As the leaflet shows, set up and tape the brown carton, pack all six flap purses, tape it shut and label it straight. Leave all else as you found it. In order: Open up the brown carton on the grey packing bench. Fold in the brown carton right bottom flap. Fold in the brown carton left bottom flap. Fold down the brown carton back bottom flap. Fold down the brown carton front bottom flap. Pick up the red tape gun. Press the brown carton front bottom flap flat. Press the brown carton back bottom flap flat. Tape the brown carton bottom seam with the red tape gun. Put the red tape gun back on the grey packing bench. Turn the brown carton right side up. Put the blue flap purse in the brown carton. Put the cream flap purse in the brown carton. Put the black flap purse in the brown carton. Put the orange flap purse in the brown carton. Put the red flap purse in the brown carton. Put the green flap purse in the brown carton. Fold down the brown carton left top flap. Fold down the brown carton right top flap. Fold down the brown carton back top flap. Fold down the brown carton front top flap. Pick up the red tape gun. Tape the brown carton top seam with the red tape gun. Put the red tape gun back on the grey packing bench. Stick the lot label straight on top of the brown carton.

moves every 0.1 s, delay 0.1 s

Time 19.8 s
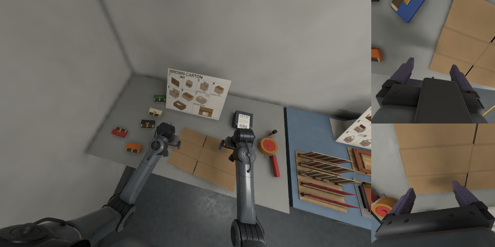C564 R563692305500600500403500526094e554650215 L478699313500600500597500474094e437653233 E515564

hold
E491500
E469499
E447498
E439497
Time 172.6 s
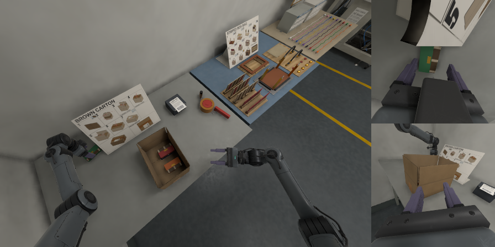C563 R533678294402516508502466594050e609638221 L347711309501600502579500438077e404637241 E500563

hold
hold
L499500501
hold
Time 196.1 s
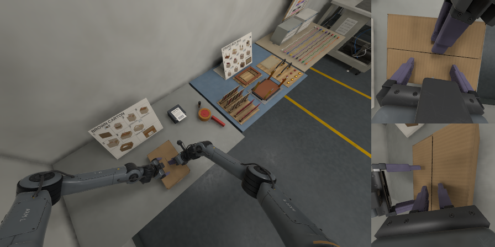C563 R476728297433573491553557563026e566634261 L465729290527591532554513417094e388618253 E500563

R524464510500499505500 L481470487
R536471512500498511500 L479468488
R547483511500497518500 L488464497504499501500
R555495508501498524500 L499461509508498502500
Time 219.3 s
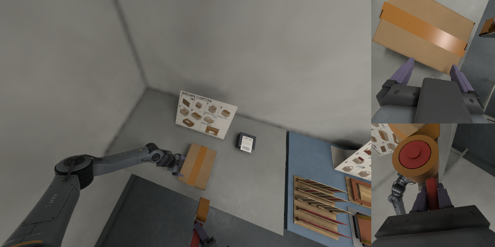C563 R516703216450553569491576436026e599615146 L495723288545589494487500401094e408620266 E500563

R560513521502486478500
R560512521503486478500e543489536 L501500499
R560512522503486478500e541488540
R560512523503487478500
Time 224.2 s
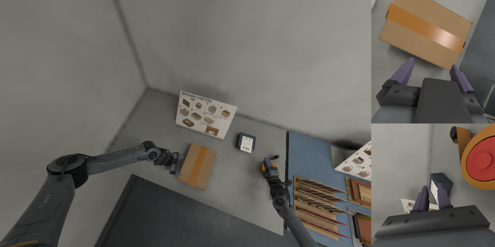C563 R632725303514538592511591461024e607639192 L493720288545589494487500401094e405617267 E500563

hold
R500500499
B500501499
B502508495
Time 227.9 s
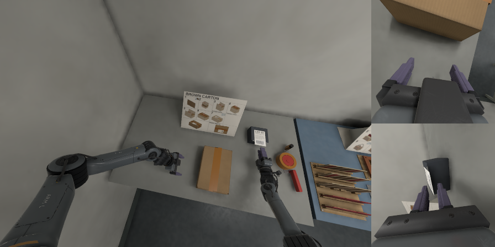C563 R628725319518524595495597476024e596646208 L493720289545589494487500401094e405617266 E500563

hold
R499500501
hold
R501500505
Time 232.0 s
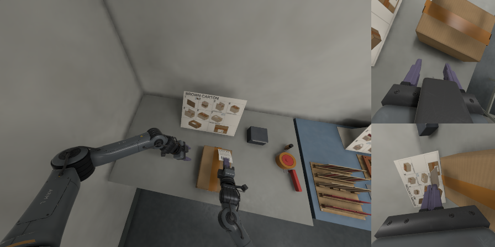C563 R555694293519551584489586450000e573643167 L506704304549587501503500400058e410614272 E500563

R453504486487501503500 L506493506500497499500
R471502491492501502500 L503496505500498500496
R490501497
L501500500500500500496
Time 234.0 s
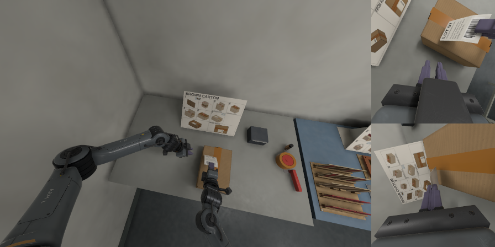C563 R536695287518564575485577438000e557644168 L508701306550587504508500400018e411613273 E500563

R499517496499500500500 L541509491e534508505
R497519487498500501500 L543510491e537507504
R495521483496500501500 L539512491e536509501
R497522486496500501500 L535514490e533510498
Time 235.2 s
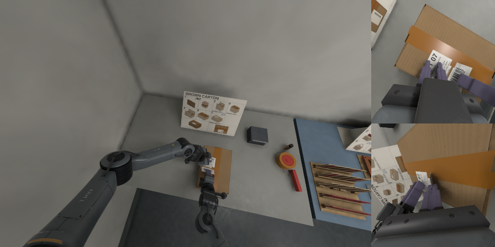C563 R534715280517571569483571431000e556644169 L538717298550586504508500400017e440624271 E500563

hold
hold
hold
hold
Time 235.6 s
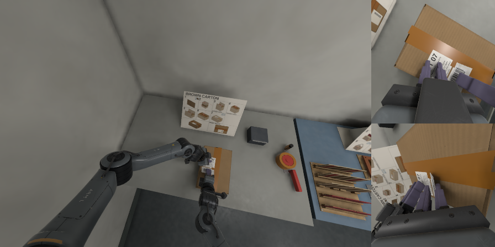C563 R534715280517571568483570431014e556644169 L538717298550586504508500400017e440624271 E500563

hold
R499499491
R497499481
R499497473
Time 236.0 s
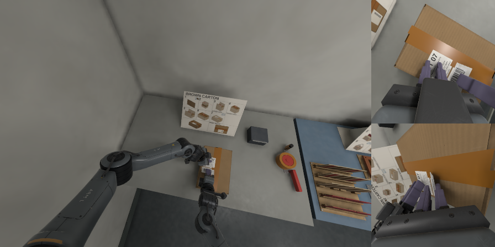C563 R534714279517571568483570431014e556644168 L538717298550586503508499400017e441624271 E500563

R506494471
R524488473
R540483476500500501500e534480472 L500506500
R550481480 L500501500
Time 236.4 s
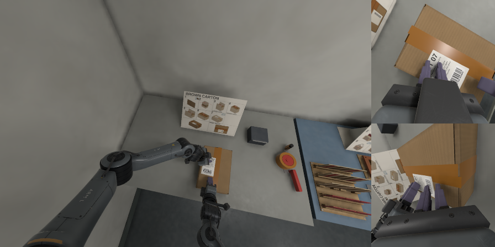C563 R538711267517571568483570431014e562638158 L538717298550586504508500400017e441624271 E500563

R552480485 L499496497
R552480489 L495495482
R548482491501500499500 L492497470
R529489494 L494505476
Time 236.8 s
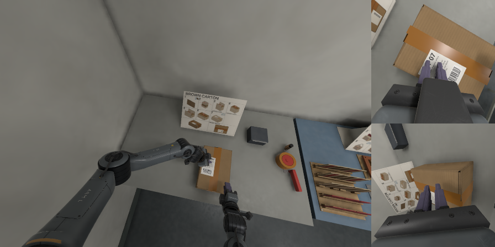C563 R560703260516571568483570431014e581628149 L537715295550587504508500400018e437624271 E500563

L498510491
R501500502500500500500 L499508501
L499506501
L499501501e500497503
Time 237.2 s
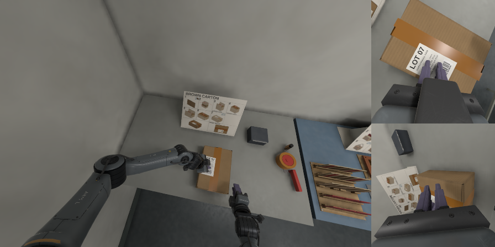C563 R567700259516571569483571431014e588623148 L536717289550586504508500400018e434626268 E500563

L498496498
L495495483
L493498470
L494505476
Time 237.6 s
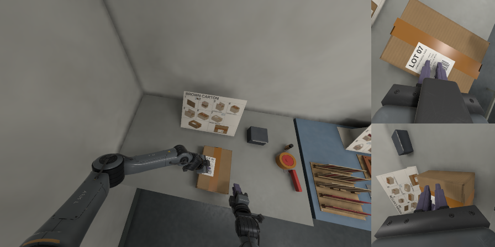C563 R568700259516571569483571431014e588624148 L535715286550587504508500400018e432626269 E500563

L498510492
L500507500
L500505500
L500498500
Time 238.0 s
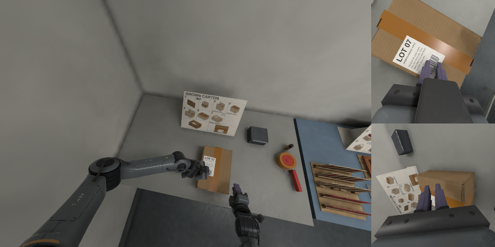C563 R567700259516571569483571431014e588624148 L534717280550586504508500400017e429628266 E500563

L500490500
L500489501
hold
hold
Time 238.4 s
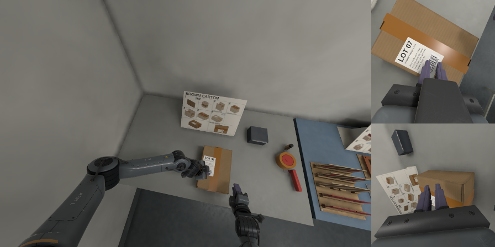C563 R567700259516571569483571431014e588623148 L534714280550587504508500400018e428627267 E500563

L501500500
hold
hold
R500500500500500500540 L479488499500500500540e477491503
R500500500500500500540 L458475498500500500540
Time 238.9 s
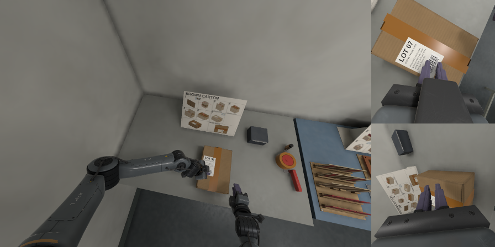C563 R568700259516571569483571431014e588623148 L533713279550586504508500400018e428627267 E500563

R498500500500500500540 L447470498500500500540
R500500499500500500540 L450470497500500500540
R501500499500500500540 L451470497500500500540
R500500500500500500540 L453472498500500500540e455475492
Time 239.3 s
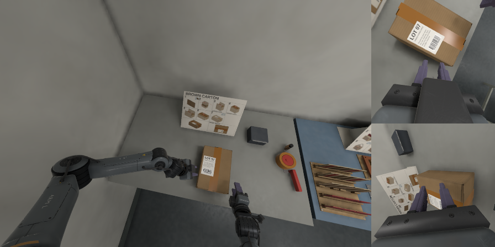C563 R568700259516571569483571431040e588623148 L511700278550587504508500400036e407619266 E500563

R499500501500500500540 L471483498500500500540
R500500501500500500540 L491494499500500500537
hold
hold
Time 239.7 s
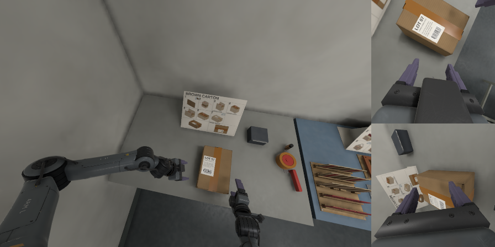C563 R568700259516571569483571431083e588623148 L501694278550586505508500400078e394612264 E500563

hold
hold
hold
hold
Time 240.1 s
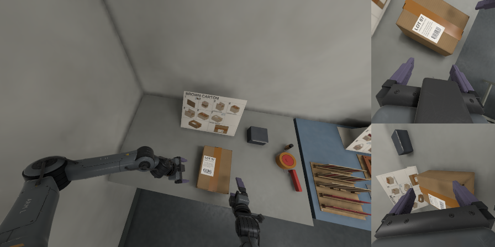C563 R568700259516571569483571431094e588623148 L501694278550587504508500400094e395612264 E500563

hold
hold
hold
hold
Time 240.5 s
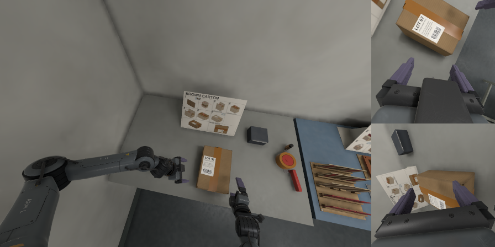C563 R567700259516571569483571431094e588623148 L501694278550587504508500400094e395612264 E500563

hold
hold
hold
hold
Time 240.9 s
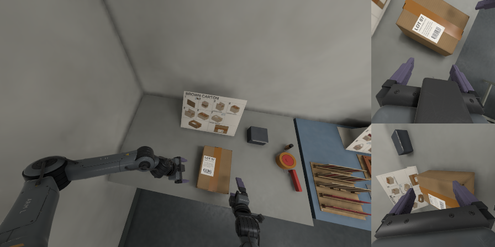C563 R567700259516571569483571431094e588623148 L501694278550587504508500400094e395612264 E500563

done
